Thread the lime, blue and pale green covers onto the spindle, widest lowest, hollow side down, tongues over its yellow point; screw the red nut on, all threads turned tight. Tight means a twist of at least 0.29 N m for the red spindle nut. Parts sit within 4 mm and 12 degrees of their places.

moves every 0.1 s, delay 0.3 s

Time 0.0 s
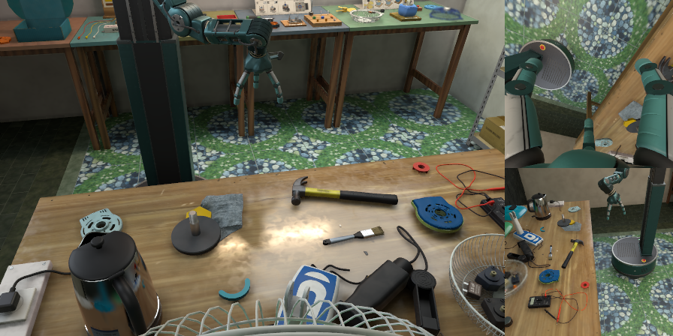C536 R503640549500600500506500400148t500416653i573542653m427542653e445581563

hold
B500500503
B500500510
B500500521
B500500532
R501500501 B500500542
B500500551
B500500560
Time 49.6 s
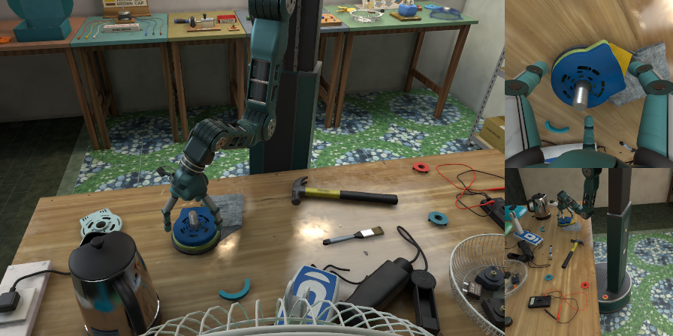C536 R458672435502600503587496550134t500424653i565537653m435538653e502639496

R446490504500509501500
R444504504500510501500
R444515504499510501500
R444520504499510501500
R445523504499510502500
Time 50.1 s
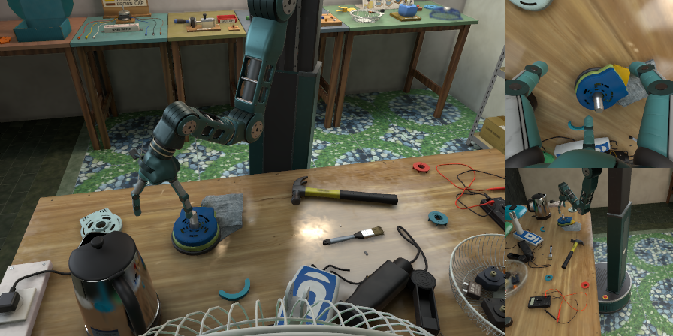C536 R436664437502600502592497538135t500424653i565538653m434538653e490634488

R445523503499509502500
R445524503499509502500
R446523503499509502500
R452520503499508502500
R460517502499507502500
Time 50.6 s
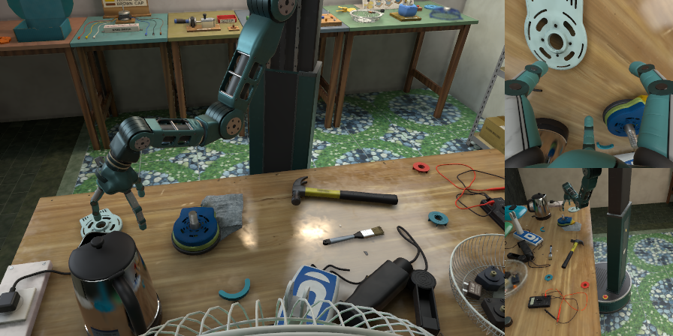C536 R408675439502600501598498522135t500424653i565538653m434538653e475627483

R477510501
R492504500
hold
hold
R501500500500500500500
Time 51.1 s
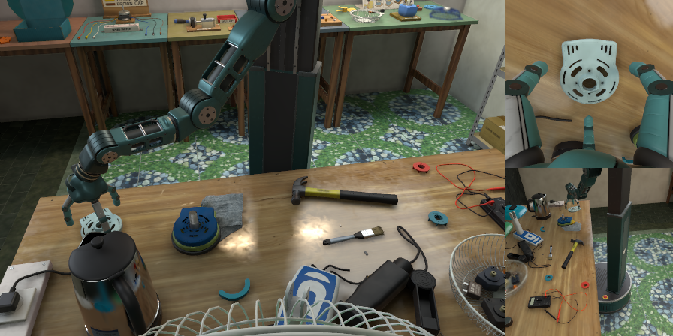C536 R391682440500600500599500513135t500424653i565538653m434538653e463617480

hold
R500504500t500506500i496498500m503498500
R501510500
R502514500i496498500m503498500
R502514500i497498500m503498500
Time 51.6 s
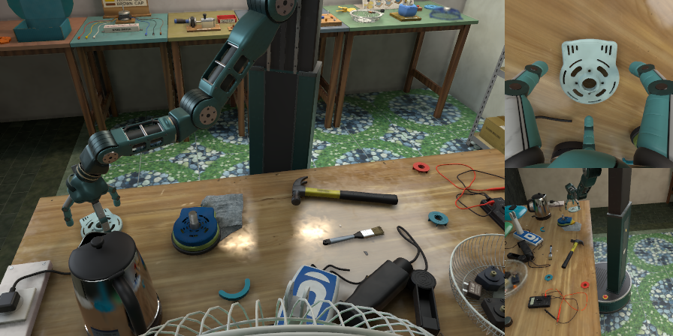C536 R391682440500600500599500513133t500425653i564537653m435537653e463617480

R501511500t500501500m503498500
Rt500502500
Ri495497501m504498501
Rt500500499i499500500m501500500
Rt500502500i496498500m503498500
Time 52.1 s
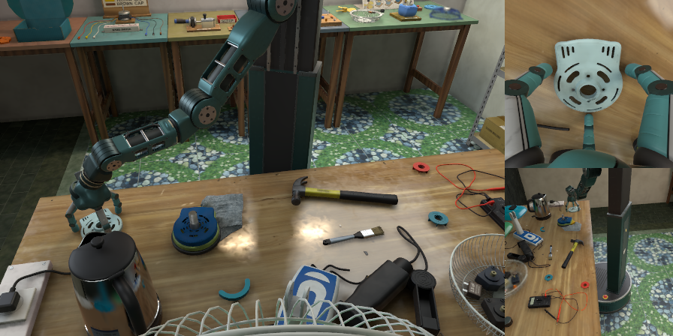C536 R392688440500600500599500513122t500431653i560535652m440535653e462617479

Rt500501500i499500500m500500499
Rt500506500i495497500m504498499
Rt500511500i496498500m508495500
Rt500510500m504498500
Rt500497500i499500500m501500500
Rt500500501i492495500m507496500
Rt500505500i486492500m513493500
